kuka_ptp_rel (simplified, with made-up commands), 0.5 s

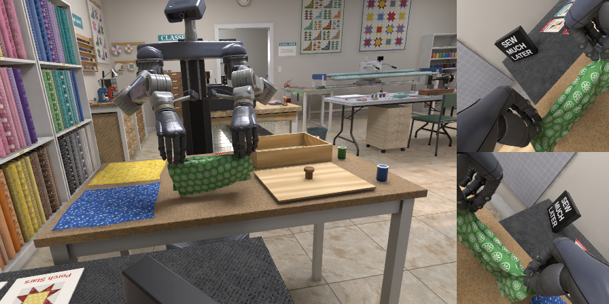R joints 11 72 -56 46 45 -63 12, 724 -97 130, 1 0 -100, 97 25 1, 0, tips 15 39 125, 21 52 126, 4 51 127, -12 47 122, -28 49 109. L joints 9 73 -55 43 45 -62 12, 726 81 131, 0 0 -100, -96 27 0, 0, tips 15 -40 124, 22 -54 126, 4 -56 125, -12 -48 121, -27 -50 109. Torso joints 562. Base. Camera 1487 -72 360, -95 15 -28, 17 98 -5

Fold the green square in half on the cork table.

R: PTP_REL {A1 3.96, A2 -4.69, A3 -3.23, A4 6.93, A5 -2.14, A6 1.97, A7 3.35}
L: PTP_REL {A1 2.90, A2 -5.28, A3 -1.67, A4 7.02, A5 -3.66, A6 1.55, A7 3.66}
SET_torso({t1 0.9})
